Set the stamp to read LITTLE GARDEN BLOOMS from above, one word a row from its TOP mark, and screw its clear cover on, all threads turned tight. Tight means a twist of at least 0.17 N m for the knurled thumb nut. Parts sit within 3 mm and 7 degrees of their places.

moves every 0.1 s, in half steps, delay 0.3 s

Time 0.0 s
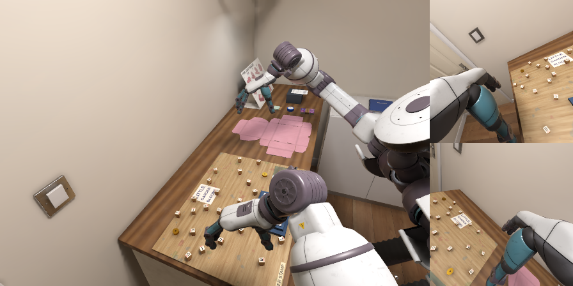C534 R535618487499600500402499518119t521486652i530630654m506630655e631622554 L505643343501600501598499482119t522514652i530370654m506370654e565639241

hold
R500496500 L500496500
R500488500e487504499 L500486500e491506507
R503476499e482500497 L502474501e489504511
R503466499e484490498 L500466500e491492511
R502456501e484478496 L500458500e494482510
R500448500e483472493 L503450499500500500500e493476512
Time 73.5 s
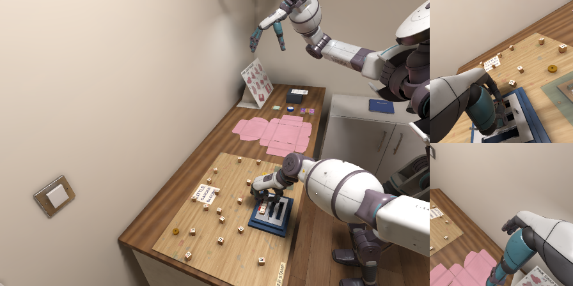C534 R559569555499600500402499518119t521486652i530630654m506630655e646587616 L537688416507600503594494467004t524460634i527427636m509444579e602598304

Lt500501500i500499500
hold
Lt500502500i500498500
Lt500503500i499496500m500501504
Lt500506500i499493500m500500507
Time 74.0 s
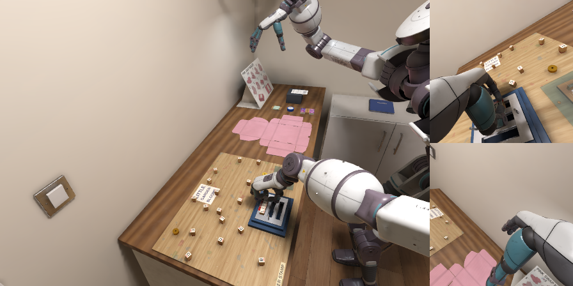C534 R559569555499600500402499518119t521486652i530630654m506630655e646587616 L537688416507600503594494467004t524460634i527427636m509444579e602598304

Lt500507501i499492500m500500507
Lt500504500m500500507
Lm500501506
Lm500501506
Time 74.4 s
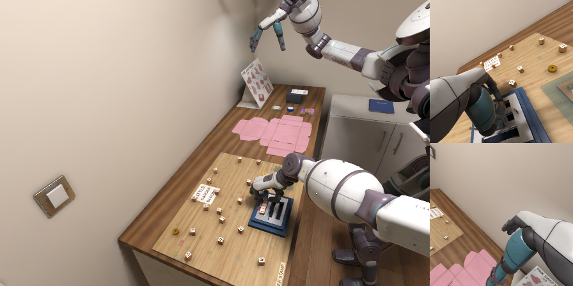C534 R559569555499600500402499518119t521486652i530630654m506630655e646587616 L537688416507600503594494467011t524464634i526421636m509445584e602598304

hold
L500496500
L500482500
L493468506500494500500
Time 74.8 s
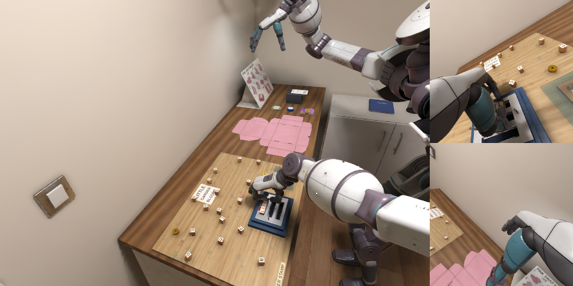C534 R559569555499600500402499518119t521486652i530630654m506630655e646587616 L537688416507600503594494467015t524467634i526417636m509446592e602598304

L459468531500474500500
L423478557499454502500
L401490574497442503500e388502605
L396496580497438503500e383500627
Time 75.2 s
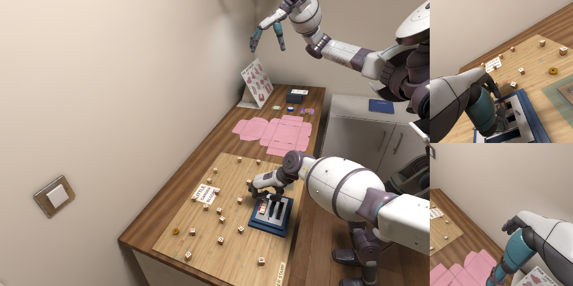C534 R559569554499600500402499518119t521486652i530630654m506630655e646587616 L535683416507600504596494471015t524467634i526417636m509446593e599597307

L395498582496438505500e389502638
L396498579496436505500e401510647
L396496579494436504500e413512654
L398500579494438504500e425514662
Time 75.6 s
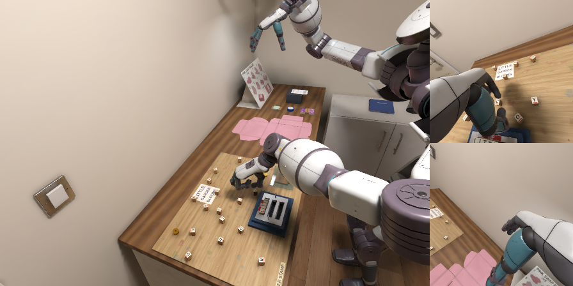C534 R559569555499600500402499518119t521486652i530630654m506630655e646587616 L514681432505600505599494514015t524467634i526417636m509446593e575597332

L401514578494440504500e439522665
L408524571495444502500e454528659
L440532547497462503500
L471534523498482504500
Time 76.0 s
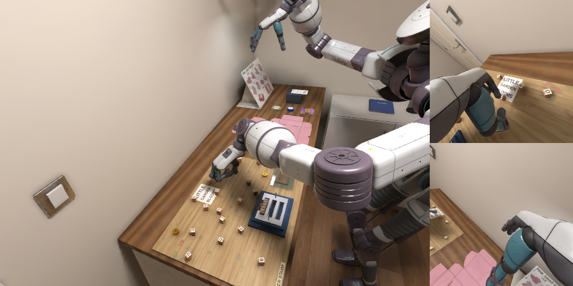C534 R559569554499600500402499518119t521486652i530630654m506630655e646587616 L492682448502600503582496557015t524467634i526417636m509446593e559601365

L492520503498494504500
L498504499
hold
hold
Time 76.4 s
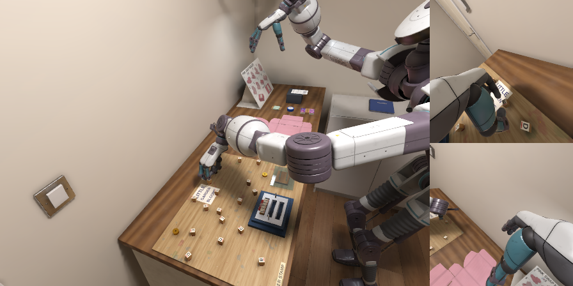C534 R559569555499600500402499518119t521486652i530630654m506630655e646587616 L480688457502600501566498575015t524467634i526417636m509446593e555606381

hold
hold
L490512494t500497500i500503500
L480522490t501497499i501503499m500500499
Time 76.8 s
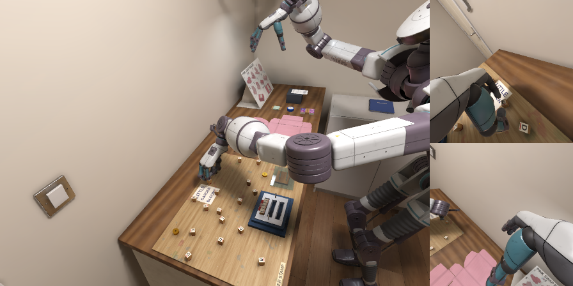C534 R559569555499600500402499518119t521486652i530630654m506630655e647587616 L480688456501600501566499575015t524467634i526417636m509446593e555606381

L486524492t500499500i500502500m500500501
L494516500t500500499i500501499m500500501
L499508502t500498499i500503499m500500499
Lt500499500i500501500m500500499
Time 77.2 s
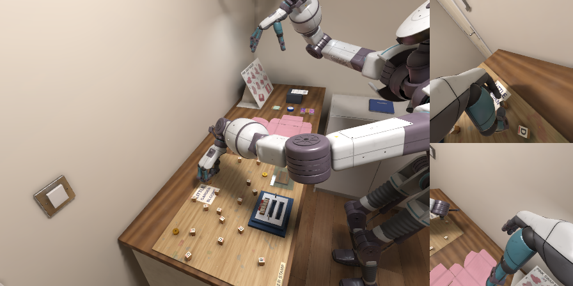C534 R559569555499600500402499518119t521486652i530630654m506630655e647587616 L478692455501600501566499575012t524465633i526419635m509446592e555608382

Lt500499500i500502500
Li500499501m500500501
Li500501500
Lt500496500i500505500
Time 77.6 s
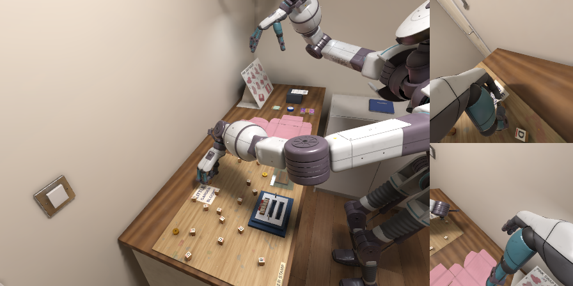C534 R559569555499600500402499518119t521486652i530630654m506630655e647587616 L477693455501600501566499575010t524464633i526421635m509446592e555608382

hold
Lt500496500i500505500
Lt500497500i501505500
Li501505500
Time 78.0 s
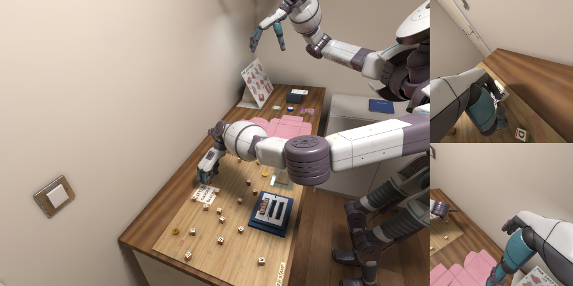C534 R559569555499600500402499518119t521486652i530630654m506630655e646587616 L477693455501600501566499575005t524461633i527425635m509446593e555609382

Lt500500499i500501499m500500499
Lt501498498i501503497m500500497
L500500500m500501496
L500484500t501494498i501505498m500500496
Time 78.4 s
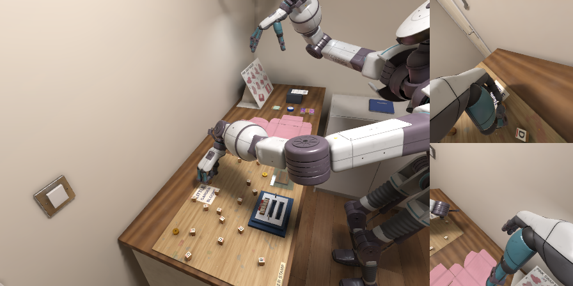C534 R559569555499600500402499518119t521486652i530630654m506630655e646587616 L477693455500600501566499575003t524460633i527427636m509446593e555608382

L501464498i500506498m500500496e498476495
L506444496500502500500t500493498m500500496e500464485
L517434490500510500500i501507497m500500496e504460465
L546440473497526501500t501492497m500500496e513460425
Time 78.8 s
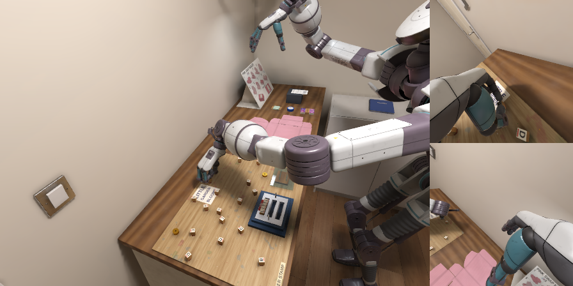C534 R559569555499600500402499518119t521486652i530630654m506630655e646587616 L477689455500600501566499575003t524460633i527427635m509446588e555606381

L575456455497540501500m500500496e526464390
L593478441497552501500e540472365
L604494437498560504500m500500497e555480356
L609502434498562504500e567488357
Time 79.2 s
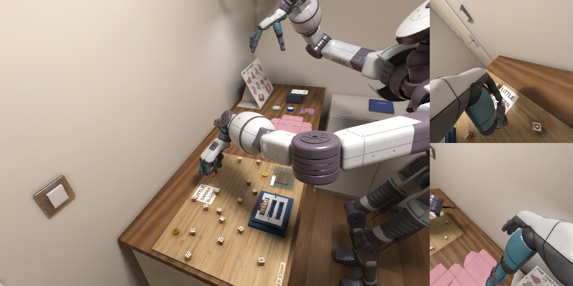C534 R559569555499600500402499518119t521486652i530630654m506630655e647587616 L487677450499600500579501562003t524460633i527427636m509446583e558598366

L611502435499562502500m500499498e579492360
L611504435499562502500e591496362
L609504434499562502500e603498365
L609506434501560503500e615502372
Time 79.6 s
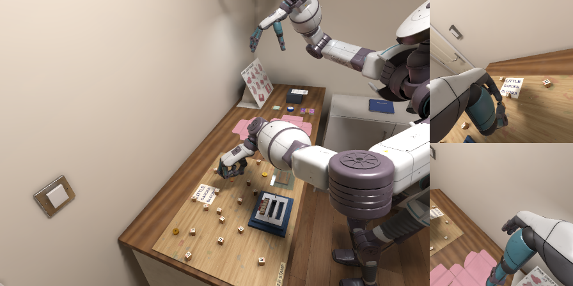C534 R559569555499600500402499518119t521486652i530630654m506630655e647587616 L510676436495600499598505521003t524460633i527427636m509446580e572594336

L604514437502558501500e621508383
L575520455502542501500e591506421
L543526474503524499500e554510457
L516520492501512498500
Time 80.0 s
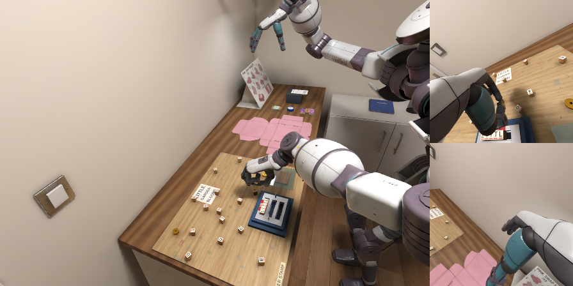C534 R559569555499600500402499518119t521486652i530630654m506630655e647587616 L533677423491600502597509476003t524460633i527427636m509445579e596595309

hold
L497502501501500498500
hold
L503500499501500498500
